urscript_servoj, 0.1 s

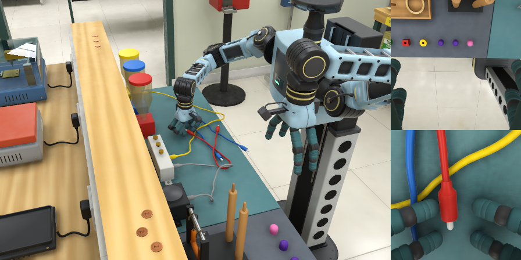R joints 42 53 -58 113 61 -92 30, 416 -216 792, 0 0 -100, 93 37 0, 27, tips 18 -22 109, 19 21 109, -19 21 109, -19 -21 109. L joints 12 131 3 99 -47 98 -81, 359 415 1167, 0 0 -100, 0 -100 0, 112, tips 19 66 131, 19 -66 131, -19 -66 131, -19 66 131. Torso joints 655. Base. Camera 780 987 1690, -26 -78 -57, -95 32 1
servoj([0.7274, 0.9187, -1.0080, 1.9671, 1.0726, -1.6062, 0.5171]) # right
rq_move(194) # right
set_thumb([0.018, -0.022, 0.109]) # right
set_index([0.019, 0.021, 0.109]) # right
set_middle([-0.019, 0.021, 0.109]) # right
set_ring([-0.019, -0.021, 0.109]) # right
servoj([0.2058, 2.2879, 0.0565, 1.7316, -0.8203, 1.7114, -1.4106]) # left
rq_move(0) # left
set_thumb([0.019, 0.066, 0.131]) # left
set_index([0.019, -0.066, 0.131]) # left
set_middle([-0.019, -0.066, 0.131]) # left
set_ring([-0.019, 0.066, 0.131]) # left
set_torso([0.655])
set_base([0.000, 0.000, 0.0000])

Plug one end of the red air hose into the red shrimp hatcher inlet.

servoj([0.7251, 0.9148, -1.0158, 1.9933, 1.0664, -1.6145, 0.5235]) # right
rq_move(208) # right
set_thumb([0.018, -0.018, 0.107]) # right
set_index([0.019, 0.016, 0.106]) # right
set_middle([-0.019, 0.016, 0.106]) # right
set_ring([-0.019, -0.016, 0.106]) # right
servoj([0.2056, 2.2885, 0.0571, 1.7300, -0.8198, 1.7126, -1.4114]) # left
set_base([0.000, 0.000, -0.0001])
